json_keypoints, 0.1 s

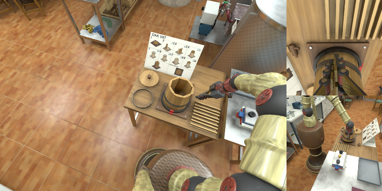R 577 100 925, -8 38 -92, -97 -23 -1, 0. Base. Camera 32 225 1760, 37 23 -90, 53 -85 0
{"arm": {"points": [586.6, 54.9, 1035.7, 586.8, 102.7, 925.2, 567.3, 98.1, 925.0]}, "base": [0.0, 0.0, 0.000]}

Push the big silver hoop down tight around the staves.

{"arm": {"points": [555.2, 48.0, 1043.1, 562.3, 95.4, 932.6, 542.3, 94.3, 932.7]}, "base": [0.1, -0.1, 0.000]}
